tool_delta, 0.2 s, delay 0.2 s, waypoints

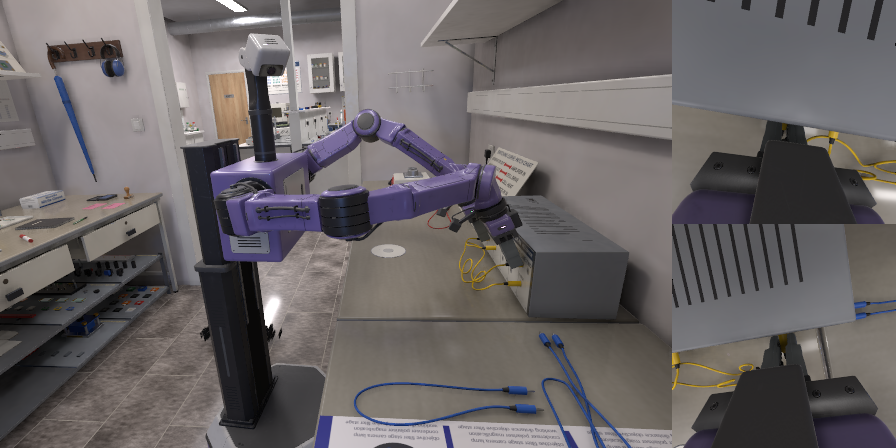R 395 373 799, 42 90 -6, -14 0 -99, 11. L 440 424 1100, 41 91 -5, -14 1 -99, 11. Base. Camera 486, -2 31 95, 100 6 0

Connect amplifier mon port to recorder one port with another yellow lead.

R499500500501500500512 L500500499499499501512 B500500499
